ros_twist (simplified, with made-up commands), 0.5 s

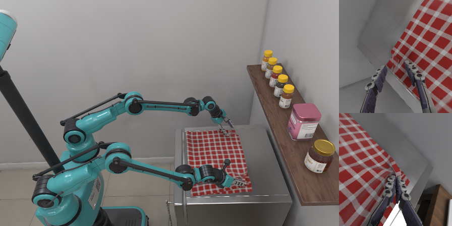R 886 -5 876, 69 24 -68, 53 -81 25, 2. L 884 368 888, 50 1 -87, -59 -73 -35, 52. Camera 648 -742 2005, -8 76 -65, 100 3 -9

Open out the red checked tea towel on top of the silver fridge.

right_twist: {linear: {x: 0.009, y: -0.008, z: -0.004}, angular: {x: 0.26, y: 0.34, z: 0.36}}
right_gripper: {position: 0.002}
left_twist: {linear: {x: 0.046, y: 0.053, z: -0.006}, angular: {x: 0.01, y: -0.23, z: 0.00}}
left_gripper: {position: 0.032}
